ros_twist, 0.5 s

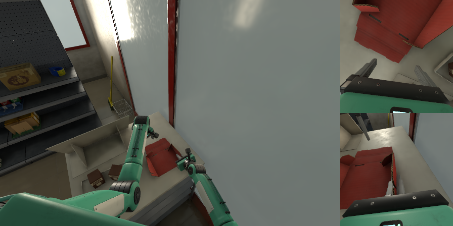R 608 61 20, 64 54 -55, 67 -74 5, 3. L 626 283 65, 0 1 -100, -89 46 1, 110. Base. Head 12 44. Camera 135 18 865, 70 15 -70, 21 -98 0

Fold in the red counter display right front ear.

right_twist: {linear: {x: 0.000, y: -0.001, z: 0.007}, angular: {x: 0.07, y: -0.07, z: 0.00}}
right_gripper: {position: 0.000}
left_twist: {linear: {x: 0.009, y: 0.016, z: -0.102}, angular: {x: -0.01, y: 0.01, z: 0.00}}
left_gripper: {position: 0.110}
cmd_vel: {linear: {x: 0.000, y: 0.000}, angular: {z: 0.000}}
head: {pan: 0.00, tilt: 0.00}
